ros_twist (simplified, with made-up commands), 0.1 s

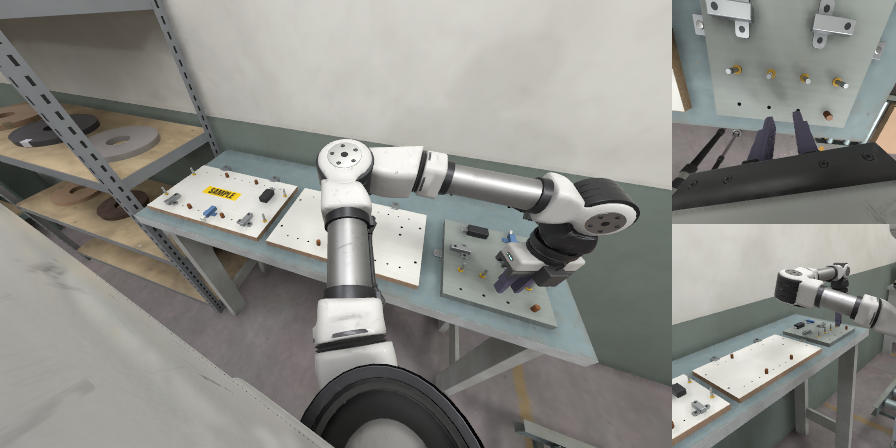R 629 -170 55, 0 0 -100, 48 -88 0, 25. Base. Head 28 46. Camera 241 38 493, 61 33 -72, 47 -88 0

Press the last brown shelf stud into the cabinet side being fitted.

twist: {linear: {x: 0.018, y: -0.169, z: -0.015}, angular: {x: 0.00, y: 0.00, z: 0.00}}
gripper: {position: 0.025}
cmd_vel: {linear: {x: 0.000, y: 0.000}, angular: {z: 0.00}}
head: {pan: 0.00, tilt: 0.00}
